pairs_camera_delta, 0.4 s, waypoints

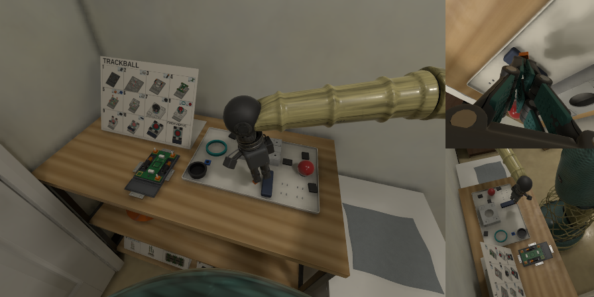R 113 76 606, 30 63 72, -21 -69 70, 4. Base. Camera 1376, 0 -71 -70

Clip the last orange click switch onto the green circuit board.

position x=-148 y=-20 z=+21 rotation rx=-0.2 ry=-11.5 rz=-11.3 grip=-4 | base forward=+0 left=+0 turn_left=+0.0
